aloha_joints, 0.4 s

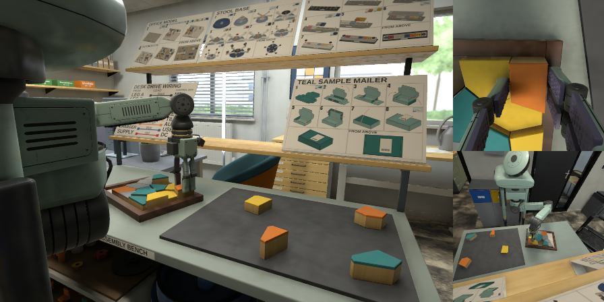R joints -71 106 74 114 69 97 -30, 640 83 62, 0 0 -100, -27 -96 0, 45. Torso joints 582. Base. Camera 11 -396 310, 87 45 -18, 46 -89 1
[-1.244, 1.849, 1.295, 1.983, 1.206, 1.700, -0.524, 0.37, 0.582, 0.000, 0.000, 0.000]

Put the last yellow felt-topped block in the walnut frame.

[-1.227, 1.877, 1.266, 1.957, 1.171, 1.722, -0.532, 0.37, 0.582, 0.000, 0.000, 0.000]
